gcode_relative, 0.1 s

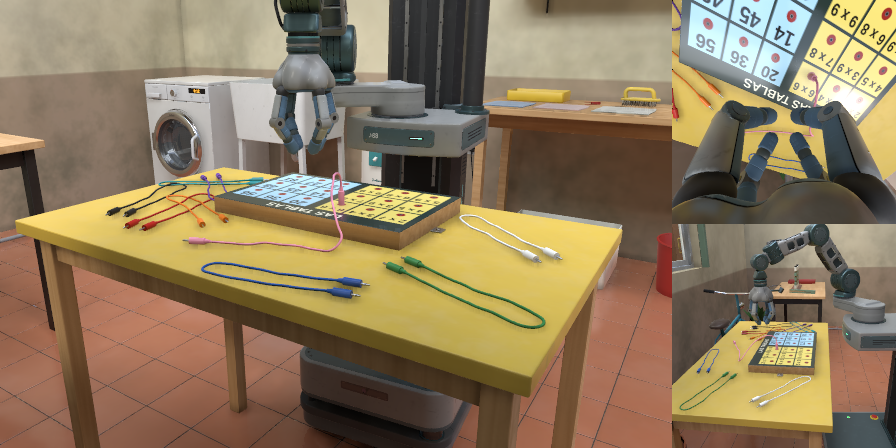R 554 12 164, 0 0 -100, 45 89 0, 31, tips 0 -26 157, 25 0 158, 0 25 157, -25 0 158. Base. Camera 1471 548 349, -85 -44 -31, -46 89 -1

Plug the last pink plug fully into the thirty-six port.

G91 G1 X21.4 Y-11.7 Z-3.4 A-0.1 B0.0 C7.3 S31.7
